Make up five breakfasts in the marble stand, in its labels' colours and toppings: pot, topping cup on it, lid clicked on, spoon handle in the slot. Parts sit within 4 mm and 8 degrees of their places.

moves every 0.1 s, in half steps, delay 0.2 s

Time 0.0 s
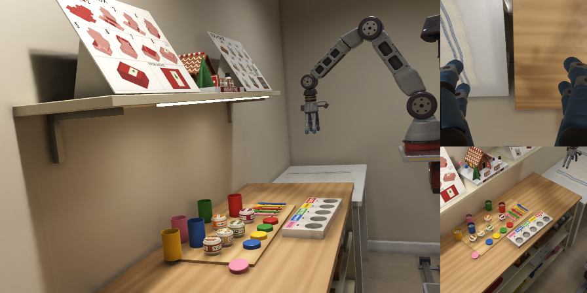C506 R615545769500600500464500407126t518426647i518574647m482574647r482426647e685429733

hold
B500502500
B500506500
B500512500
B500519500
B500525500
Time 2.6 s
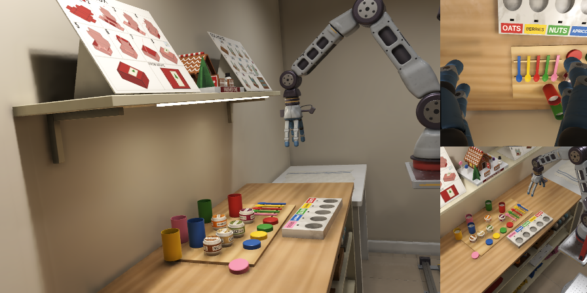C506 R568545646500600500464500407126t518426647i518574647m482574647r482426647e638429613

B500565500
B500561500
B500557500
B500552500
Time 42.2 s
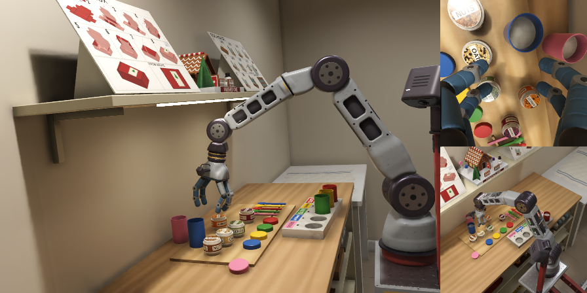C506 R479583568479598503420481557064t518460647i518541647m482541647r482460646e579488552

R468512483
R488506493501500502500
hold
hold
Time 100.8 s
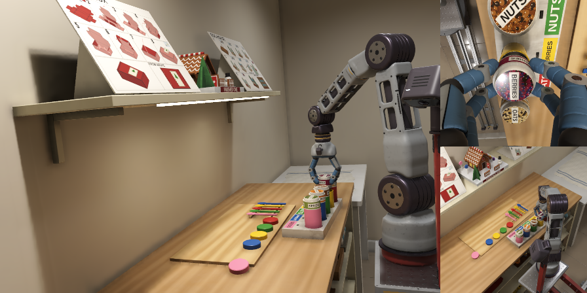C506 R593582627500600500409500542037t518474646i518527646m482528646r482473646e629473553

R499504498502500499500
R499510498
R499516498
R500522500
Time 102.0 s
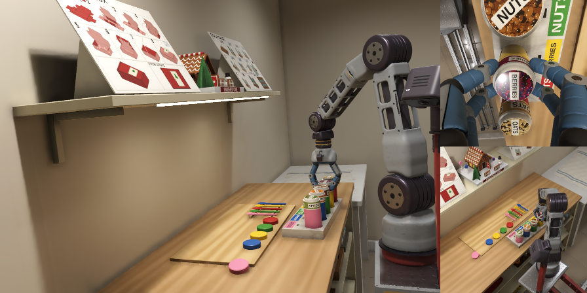C506 R593588627499600501409499542037t518474646i518527646m482528646r482473646e628473555

R500498500t500499500i500501500m500501500r500499500
hold
Rt500499500r500499500
Rt500499500i500501500m500501500
Rt500497500i500503500m500503500r500497500
Rt500492500i500507500m500507500r500493500
Rt500489500i500511500m500511500r500489500
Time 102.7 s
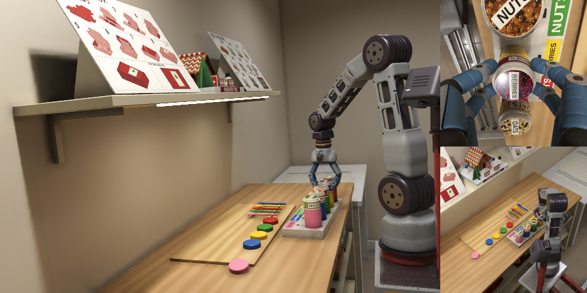C506 R593588627499600501409499542042t519472647i518530647m482530646r482471646e628473555

Rt500489500i500510500m500511500r500490500
Rt500494500i500506500m500506500
Rt500499500i500501500m500499500r500499500
R500490500t499500500i500501500m500499500r500499500
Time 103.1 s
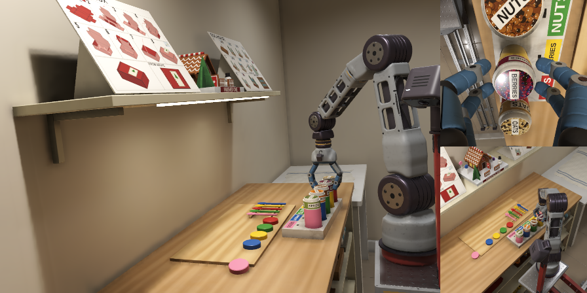C506 R593587627499600501409499542063t519460647i518540647m482541646r482461647e628473555

R498476499t499500500i500500499
R495460497t500499500i500501500
R491450497t501500500i500499500
R477454492i500500501
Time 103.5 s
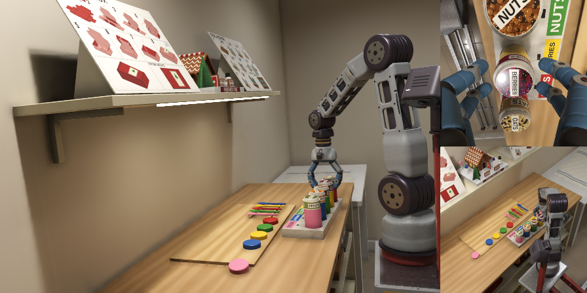C506 R593584627499600501409499542064t518460647i518540646m482540646r482460647e629473553

R458468486500498500500
R435482478
R415492469500498500500
R406504466500498500500
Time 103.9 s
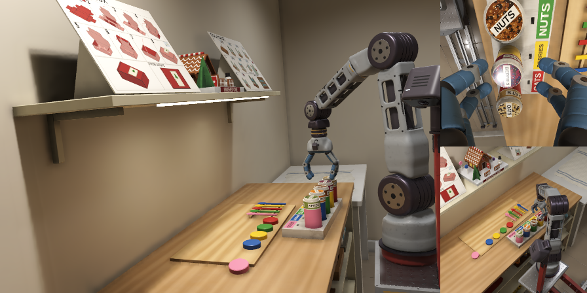C506 R584575624500600501409499541065t519460647i518541647m482540646r482460646e629473550

R407514468500496500500
R411530469
R413546470498498501500
R416558471499498502500
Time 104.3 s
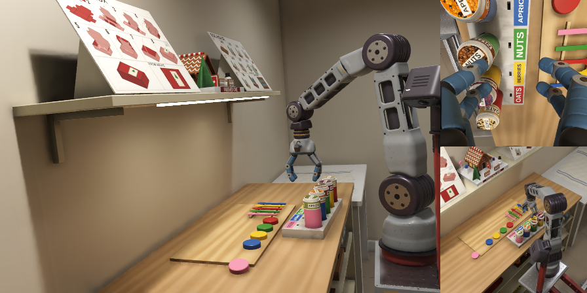C506 R567577618500600502408500539065t519460647i518541647m482540646r482460646e623474555

R417562473499498502500
R418564471501496502500
R418564471
R430558475
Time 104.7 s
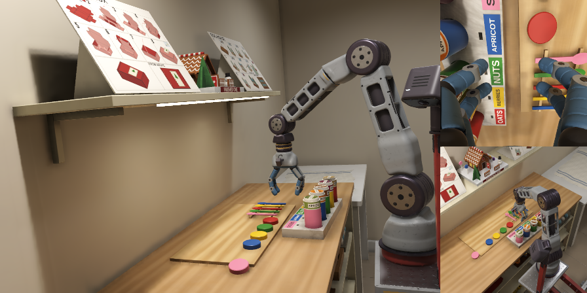C506 R549589611500600501407500538065t519460647i518541647m482540646r482460646e610477562

R449550482
R471532488498498501500
R488512495
hold
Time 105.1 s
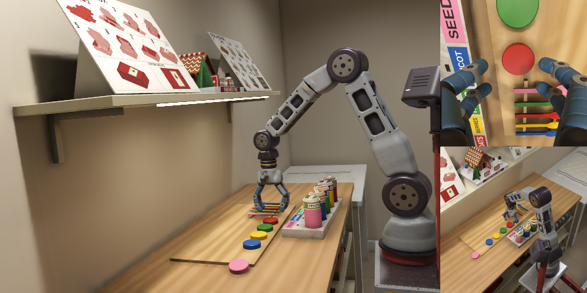C506 R536601606500600501407500537065t519460647i518541647m482540646r482460646e599481566

hold
R500502500
R500514500t500504500i500496499m500496500r500504500
R500524500501502502500t500505500i500495499m500495500r500505500
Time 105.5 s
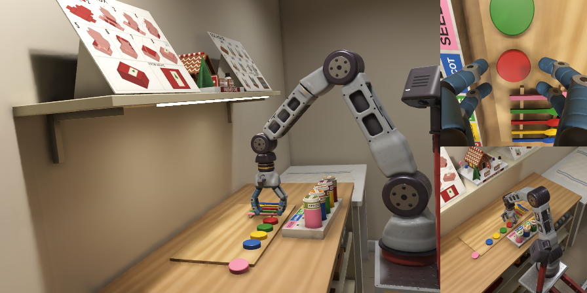C506 R535602606500600500407500536065t519460647i518541647m482540646r482460646e598481566

R501530502t500505500r500505500
R502530501t500505500i500495500m500495500r500505500
R500526500t500505500i500495500m500495500r500505500
R500516500t500505500i500495500m500495500r500505500
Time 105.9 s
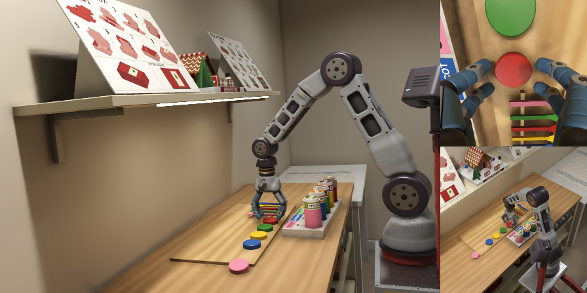C506 R535607606499600501407499537054t519465647i518536646m482536646r482465647e596482568

R500508500t500505500i500495500m500495500r500505500
R500504500t500505500i500495500m500495500r500505500
Rt500505500i500495500m500495500r500505500
Rt499500500i500501500m500499500r500505500
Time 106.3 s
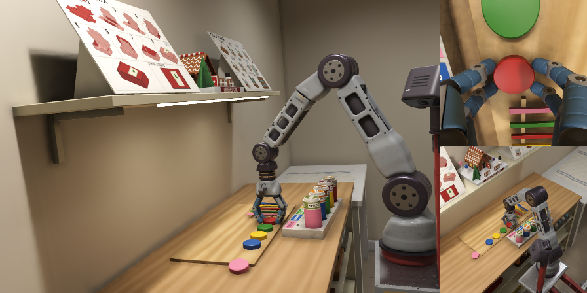C506 R535610606499600501407499537044t519471647i518531646m482530646r482470647e595483569

Rt500506498i500492498m500492498r500508498
Rt500519493i500474491m500474491r500525491
R502498499t500530488i500458482m500459482r500539482
R505480503t500532486i500456478m500456478r500542478
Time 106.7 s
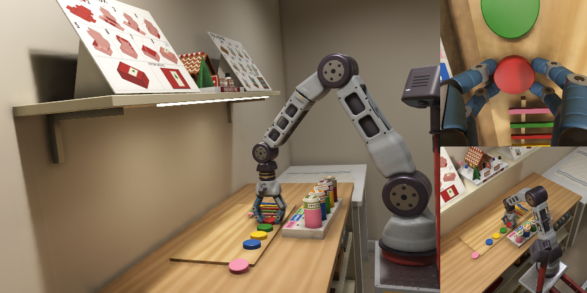C506 R535610606499600501407499537039t519473646i518528646m482528646r482473646e594483569

R513460509i500457479m500458479r500542479
R533446519
R553442530t498525491i500465486m500466486r500534486
R571440541500502500500t498521493i500469489m500470489r500530489
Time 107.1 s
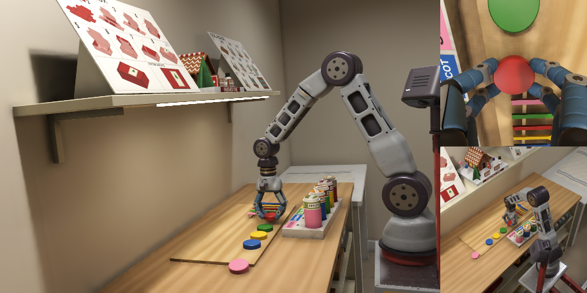C506 R538603608499600501407499537037t520474646i518528646m482527646r482474646e600481567

R579442547r500530488
R586442549
R586442549499502498500t499525490i500465485m500465485r500534485
R586440549t499528488i500461482m500462482r500538482
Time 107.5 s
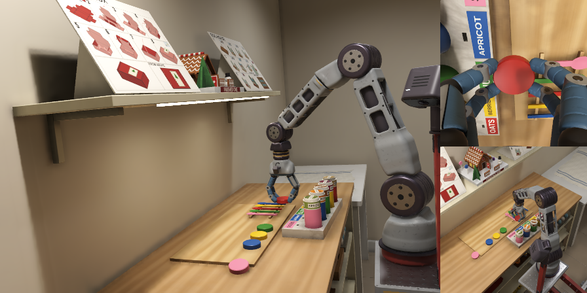C506 R554590618498600501407498538038t519474646i518528646m482527646r482474646e613476563

R584442550502502499500t499531486i500457479m500458479r500542479
R587448551502502499500
R587460551t499530487r500541479
R590476554499504498500
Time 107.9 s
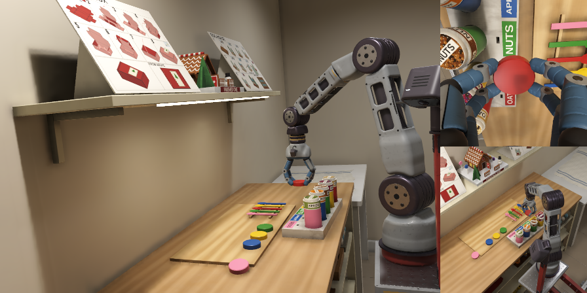C506 R573578628498600501408498539037t519474646i518528646m482527646r482474646e623474559

R594490555
R594500555
R587506551502502499500
R564514537
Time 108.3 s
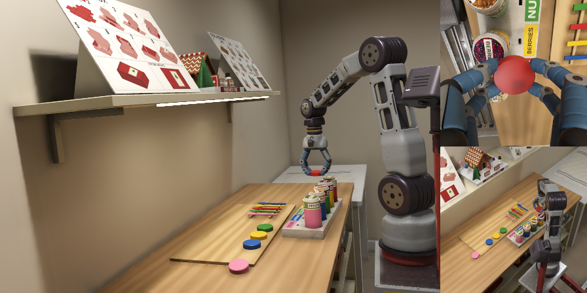C506 R592575640498600500409498541037t520474646i518528646m482527646r482474646e627474560

R538518522
R516512510t499527489i501460482m501461482r501538482
Rt499521492i501469488m501469488r501529488
Rt499521493i501469488m501469488
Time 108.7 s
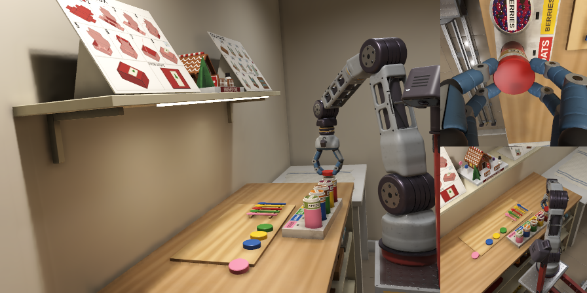C506 R602578646498600501409498541037t520474646i518528646m482527646r482474646e628474563

Ri501469488m501469488r501530488
Rt498524491i501465485m501465485r501534485
R498506501t498523491i501466486m501467486r501533486
R498510501t499521492i501469488m501469488r501530488
R498518501i501469488m501469488r501530488
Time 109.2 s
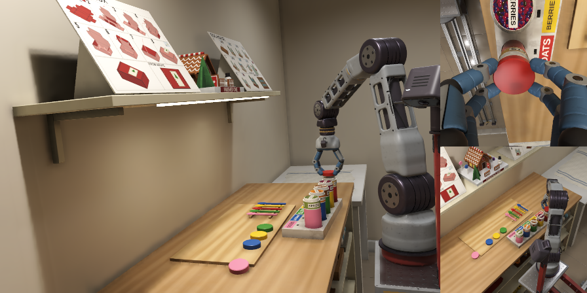C506 R602578646499600501409498541038t519474646i518528646m482527646r482474646e628474564

R500522500t499523492i501467487m501467487r501532487
R500526500t499526490i501463484m501463484r501536484
R500526500t499529488i501459481m501460481r501540481
R500526500t499526490i501463484m501463484r501536484
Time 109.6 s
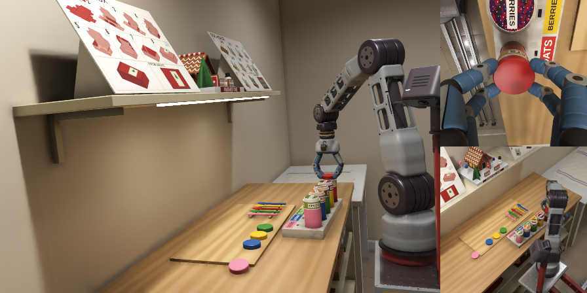C506 R601582646499600501409498541038t519474646i518528646m482527646r482474646e627475565

R500528500t499529488i500460481m500460481r500540481
R500528500t499530487i500458480m500458480r500541480
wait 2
R499516498r500541480
R499504498
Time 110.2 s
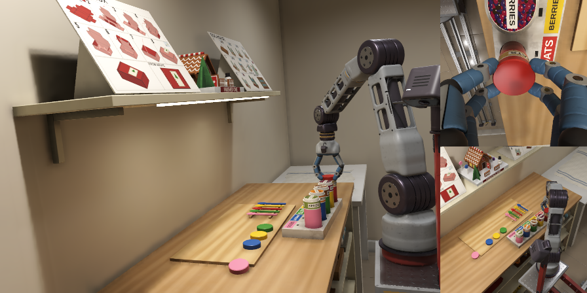C506 R601583646499600502409498541037t520475645i518528645m482527645r482474645e627475566

R500496500
R500490500
R500490500
hold
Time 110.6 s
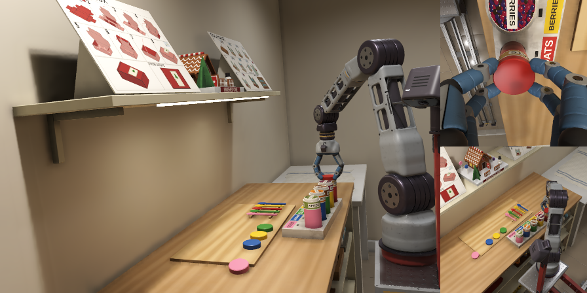C506 R601582646499600501409498541037t520475645i518528645m482527646r482474645e627475565

hold
R500504500t499523492i500467487m500467487r500532487
R500508500t499508498i500488497m500488497r500512497
Rt500499500i500500501m500500501r500500501
Ri500501500m500501500r500500499
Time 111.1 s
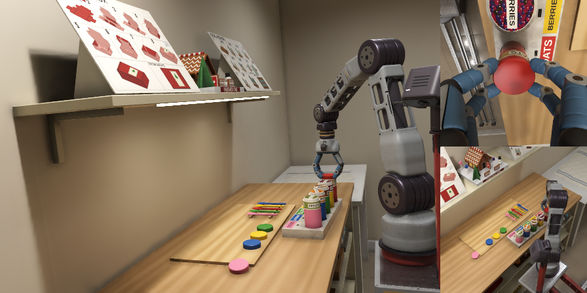C506 R601582646499600501409498541037t520474646i518528646m482527646r482474646e627475565

Rr500500499
Rt500500499i500500499m500500499r500500499
Rt500498500i500501500m500502500r500498500
Rt499493500i500506500m500506500r500493501
Rt499487501i500511500m500511500r500487501
Ri500511500m500510500
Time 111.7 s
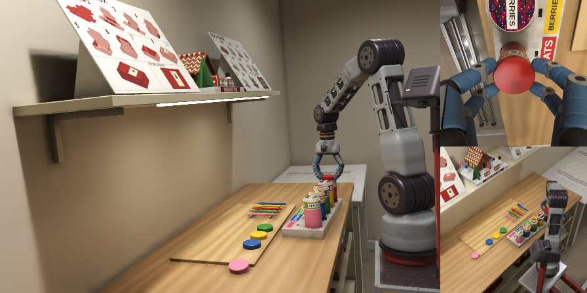C506 R601582646499600501409498541044t520471646i518531646m482530646r482471646e627475565

Rt499494500i500506500r500493500
R498492499t499499500m500502500r500498500
R497478497
R492468494
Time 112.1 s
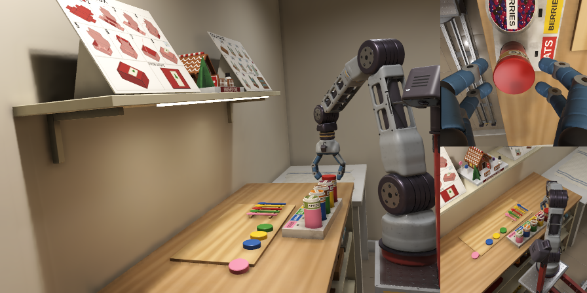C506 R601582646499600501409498541065t519459646i518541646m482540646r482459647e627475565

R486466490
R468472476498500501500
R448480459
R431492446500498500500
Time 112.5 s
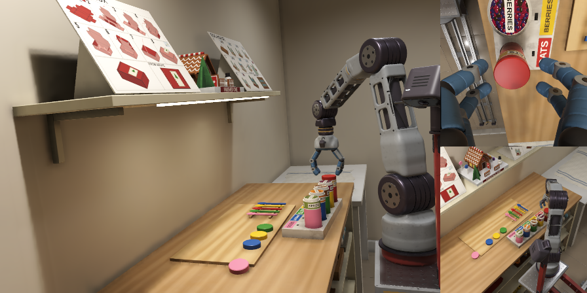C506 R599576644499600501409498541065t519460646i518541646m482540646r482459647e628474561

R420500437500498500500
R413504435500498500500
R413506433498498501500
R414510432498498501500
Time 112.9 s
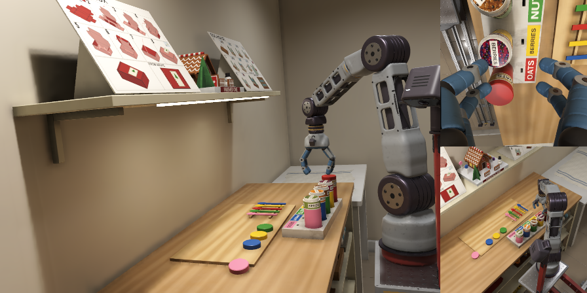C506 R584574632499600501409499541065t518460646i518541646m482540646r482459647e627473555

R416516436498498501500
R418528437
R421540439498498501500
R421546439
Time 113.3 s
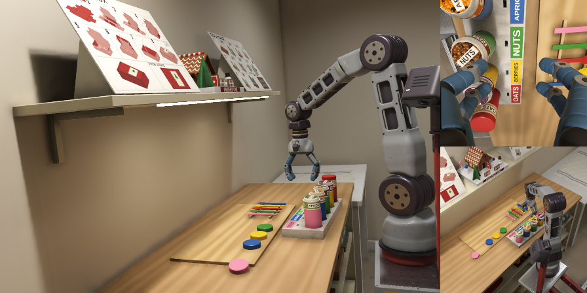C506 R566577618500600501408499539065t518460646i518541646m482540646r482459647e623474555

R421548440500498500500
R421548440
R423548440499498502500
R421548440499498502500
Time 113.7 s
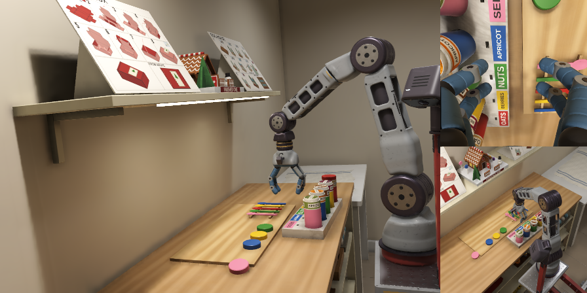C506 R549587605500600501408500538065t518460646i518541646m482540646r482459647e613475557

R421550440
R432546448500498500500
R450538461
R472526477
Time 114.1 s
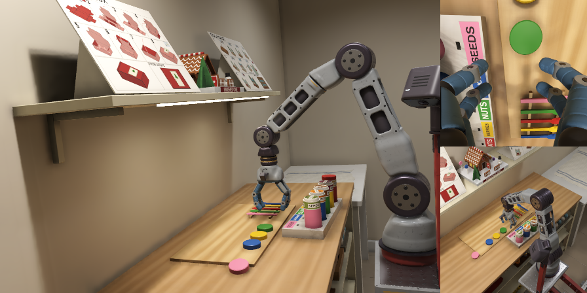C506 R533597592500600501407500537065t518460646i518541646m482540646r482459647e600479559

R489512491
hold
hold
R502502501
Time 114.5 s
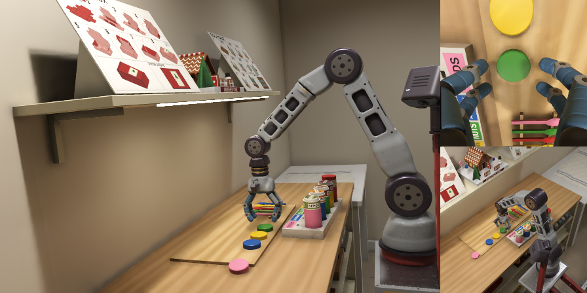C506 R528601588500600501407500537065t518460646i518541646m482540646r482459647e596480559

R502514501t500504500i500496500m500496500r500504500
R502526499498500501500t500505500i500495500m500495500r500505500
R502532499t500505500r500505500
R500530500t500505500i500495500m500495500r500505500
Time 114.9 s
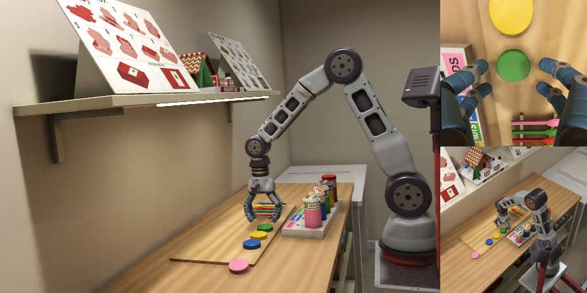C506 R528603588500600500407500537062t519461646i518540646m482539646r482461647e595481560

R500524500t500505500i500495500m500495500r500505500
R500518500t500505500r500505500
R500510500t500505500i500496500m500495500r500505500
Rt500505500i500496500m500496500r500505500
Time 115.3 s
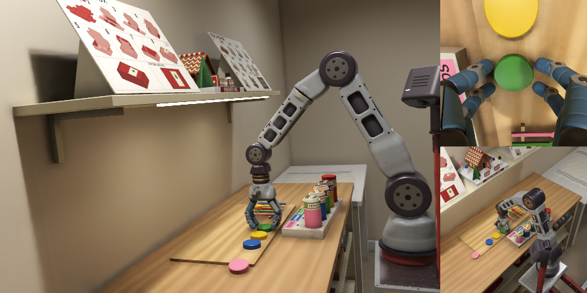C506 R528609588500600500407500537049t519468646i518533646m482533646r482467647e592482561

Rt500505500i500496500m500495500r500505500
Rt500499500i500496500m500501500r500505500
R500500500t500499500i500501500m500501500r500505500
Rt500506499i500493499m500493499r500507499
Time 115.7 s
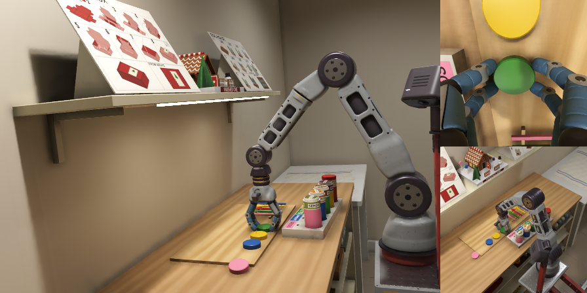C506 R528610588500600500407500537043t519471647i518531646m482530646r482471647e592483561

R500498500t500519494i500475492m500474492r500525491
R504480501t500530488i500460483m500459482r500539481
R512458505t500532486i500456479m500456478r500543477
R533442513m500457479r500542478
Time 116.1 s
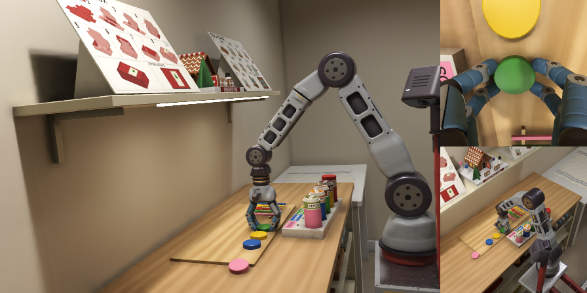C506 R528609588500600500407500537039t519474646i518529646m482529646r482474646e593482561

R552436520t499530487
R568432525500502500500
R576432529
R583432531500502500500
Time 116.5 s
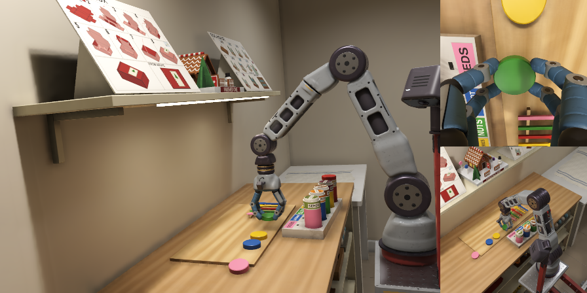C506 R538595592499600500407499537037t520475646i518528646m482528646r482475646e607477557

R583432531499504498500
R582436529
R583444531501502498500
R588460534502502499500
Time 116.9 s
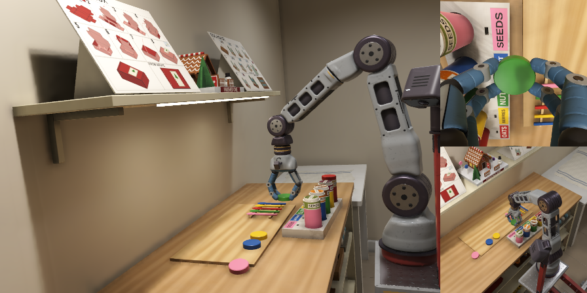C506 R553583597499600499408499539037t520475646i518528646m482528646r482475646e624473551

R592478535500504500500
R594494534499504498500
R590504533
R566512524
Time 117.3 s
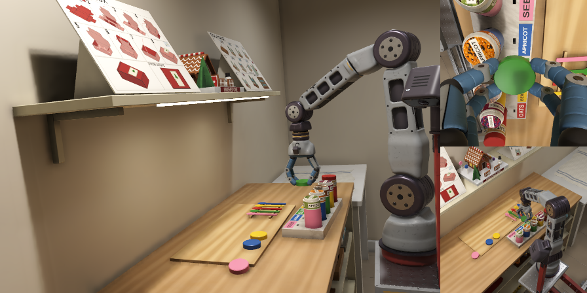C506 R572575605499600499409499541037t520475646i518528646m482528646r482475646e634472543

R538516516
R517512507
hold
hold
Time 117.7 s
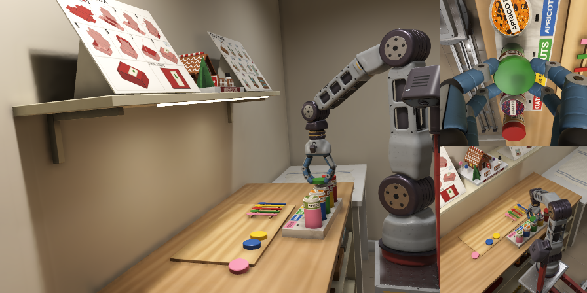C506 R584578609499600499409500541037t520475646i518528646m482528646r482475646e635472542

hold
R498506501500502500500i501457479m501458479r501541479
R498512499
R498518499
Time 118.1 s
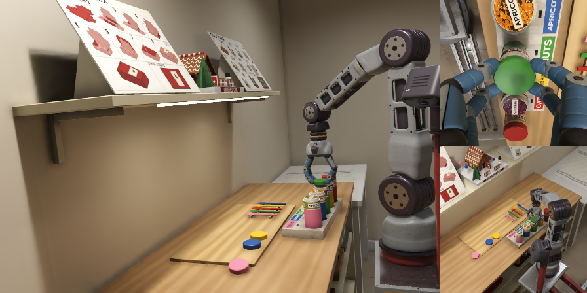C506 R585578609500600500409500541037t520475646i518528646m482528646r482475646e635472542

R500522500
R500526500i501457479m501458479r501541479
R500526500i501457479m501458479r501541479
R500524500i501458479m501458480r501541479
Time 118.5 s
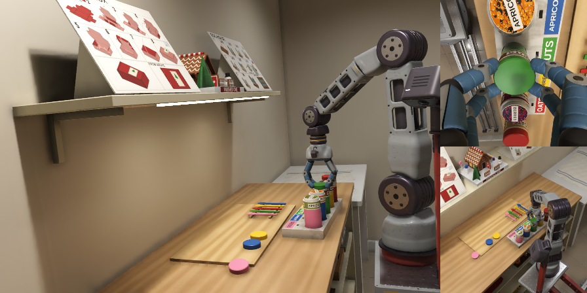C506 R585582609500600500409500542037t520475646i518528645m482527645r482475645e634472544

R500528500
hold
Ri500459481
hold
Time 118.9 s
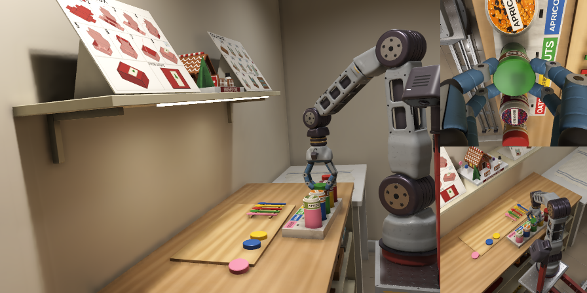C506 R584583609499600500409499542037t520475646i518528645m482527645r482475645e633472544

hold
R499514498
R499504498
R502496499
R500490500
R500490500
hold
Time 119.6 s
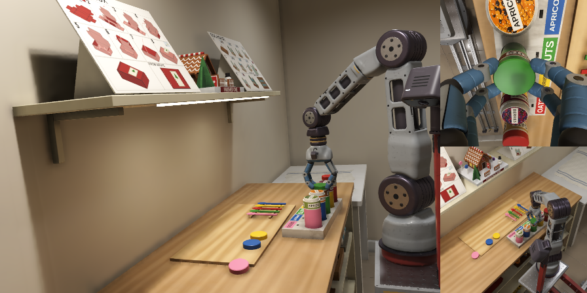C506 R585582609500600500409500542037t520475646i518528645m482527645r482475645e634472543

hold
R500498500
hold
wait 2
R500504500t499516495i500477493m500477493r500523493
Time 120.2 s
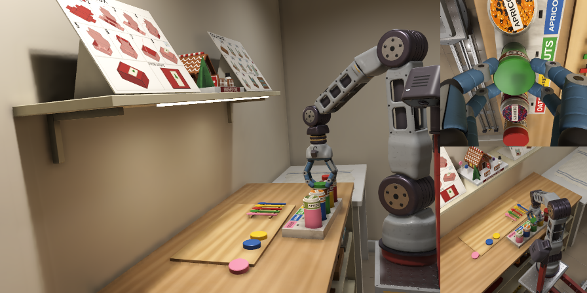C506 R585581609500600500409500542037t520475646i518528645m482527645r482475645e634472543

R500508500t500501500i500499500m500499500r500501500
Rt500499500i500501500m500501500r500499500
R500502500
Rt500500499
Rt500500499i500499500m500500499r500500499
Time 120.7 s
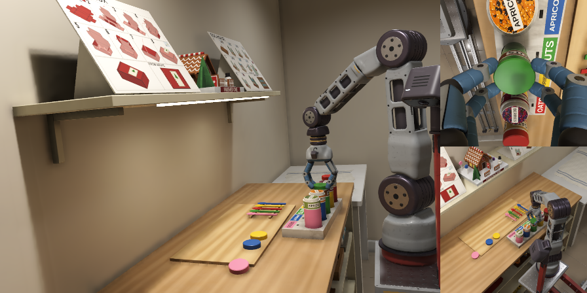C506 R585582609500600500409500542042t520473646i518531646m482530646r482472646e634472544

Rt500495500i500504500m500504500r500496500
Rt499489500i500509500m500509500r500490500
Rt498485501i500514501m500514501r500485501
Rt498491501i500509501m500508501r500490501
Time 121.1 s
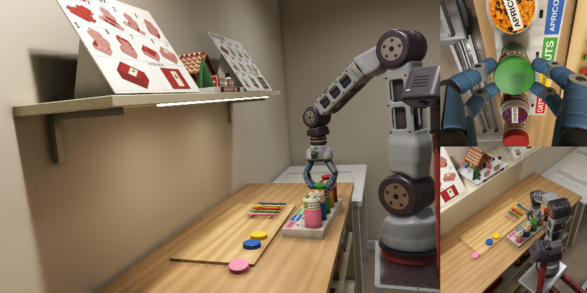C506 R585582609500600500409500542049t520468646i518534646m482533646r482469646e634472544

Ri500503500
R498492499t500501500i500498500m500499500
R497478497t500501500i500498500r500501500
R492468494
